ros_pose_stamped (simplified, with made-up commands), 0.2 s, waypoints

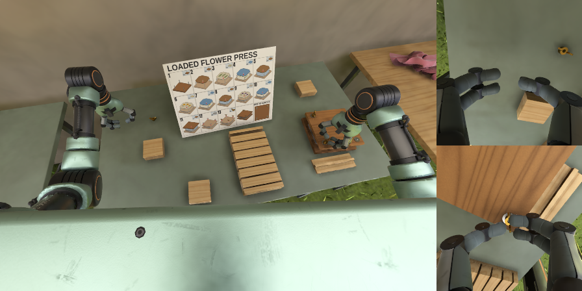R 427 -441 79, 0 0 -100, -80 -60 0, 6, tips 0 -13 129, 12 7 129, -12 13 131. L 533 376 74, 0 0 -100, 35 -94 0, 24, tips 0 21 130, 12 -20 131, -12 -20 131. Base. Camera 116 -3 683, 45 -1 -89, -3 -100 0
right_pose: {position: {x: 0.4269, y: -0.4411, z: 0.0793}, orientation: {x: -0.894, y: 0.448, z: 0.000, w: 0.000}}
right_gripper: {position: 0.0055}
right_thumb: {thumb_x: 0.0000, thumb_y: -0.0127, thumb_z: 0.1292}
right_index: {index_x: 0.0115, index_y: 0.0074, index_z: 0.1295}
right_middle: {middle_x: -0.0115, middle_y: 0.0126, middle_z: 0.1310}
left_pose: {position: {x: 0.5334, y: 0.3756, z: 0.0736}, orientation: {x: 0.984, y: 0.177, z: 0.000, w: 0.001}}
left_gripper: {position: 0.0237}
left_thumb: {thumb_x: 0.0000, thumb_y: 0.0210, thumb_z: 0.1295}
left_index: {index_x: 0.0115, index_y: -0.0196, index_z: 0.1307}
left_middle: {middle_x: -0.0115, middle_y: -0.0201, middle_z: 0.1305}
base: {forward: 0.0000, left: 0.0000, turn_left: 0.000}

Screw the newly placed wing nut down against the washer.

right_pose: {position: {x: 0.4270, y: -0.4414, z: 0.0811}, orientation: {x: -0.973, y: 0.232, z: 0.001, w: 0.000}}
right_gripper: {position: 0.0207}
right_thumb: {thumb_x: 0.0000, thumb_y: -0.0201, thumb_z: 0.1292}
right_index: {index_x: 0.0115, index_y: 0.0179, index_z: 0.1304}
right_middle: {middle_x: -0.0115, middle_y: 0.0191, middle_z: 0.1309}
left_pose: {position: {x: 0.5334, y: 0.3760, z: 0.0733}, orientation: {x: 0.984, y: 0.177, z: -0.001, w: 0.000}}
left_gripper: {position: 0.0236}
left_thumb: {thumb_x: 0.0000, thumb_y: 0.0212, thumb_z: 0.1296}
left_index: {index_x: 0.0115, index_y: -0.0197, index_z: 0.1308}
left_middle: {middle_x: -0.0115, middle_y: -0.0195, middle_z: 0.1307}
base: {forward: 0.0000, left: -0.0001, turn_left: 0.000}
